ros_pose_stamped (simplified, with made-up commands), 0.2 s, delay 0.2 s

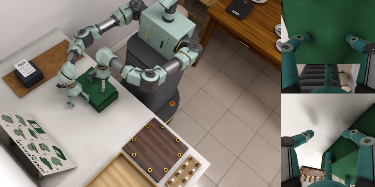R 625 -101 47, -6 21 -98, -100 1 6, 77, tips 0 -46 147, 40 23 147, -40 24 147. L 477 -77 101, 13 0 -99, 47 -88 6, 90, tips 0 54 147, 47 -27 146, -44 -25 146. Base. Camera 1044 561 1489, -43 -26 -86, -68 73 11
right_pose: {position: {x: 0.6251, y: -0.1009, z: 0.0469}, orientation: {x: -0.698, y: 0.707, z: 0.098, w: 0.053}}
right_gripper: {position: 0.0768}
right_thumb: {thumb_x: 0.0000, thumb_y: -0.0461, thumb_z: 0.1466}
right_index: {index_x: 0.0398, index_y: 0.0233, index_z: 0.1465}
right_middle: {middle_x: -0.0402, middle_y: 0.0244, middle_z: 0.1468}
left_pose: {position: {x: 0.4772, y: -0.0770, z: 0.1015}, orientation: {x: 0.967, y: 0.245, z: 0.065, w: 0.016}}
left_gripper: {position: 0.0905}
left_thumb: {thumb_x: 0.0000, thumb_y: 0.0545, thumb_z: 0.1467}
left_index: {index_x: 0.0474, index_y: -0.0269, index_z: 0.1463}
left_middle: {middle_x: -0.0441, middle_y: -0.0250, middle_z: 0.1464}
base: {forward: 0.0000, left: 0.0000, turn_left: 0.000}

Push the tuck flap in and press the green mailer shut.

right_pose: {position: {x: 0.6253, y: -0.1010, z: 0.0467}, orientation: {x: -0.698, y: 0.707, z: 0.098, w: 0.053}}
right_gripper: {position: 0.0761}
right_thumb: {thumb_x: 0.0000, thumb_y: -0.0465, thumb_z: 0.1466}
right_index: {index_x: 0.0401, index_y: 0.0232, index_z: 0.1464}
right_middle: {middle_x: -0.0397, middle_y: 0.0227, middle_z: 0.1463}
left_pose: {position: {x: 0.4737, y: -0.0777, z: 0.1000}, orientation: {x: 0.970, y: 0.245, z: 0.002, w: -0.002}}
left_gripper: {position: 0.0870}
left_thumb: {thumb_x: 0.0000, thumb_y: 0.0538, thumb_z: 0.1467}
left_index: {index_x: 0.0442, index_y: -0.0276, index_z: 0.1463}
left_middle: {middle_x: -0.0421, middle_y: -0.0250, middle_z: 0.1464}
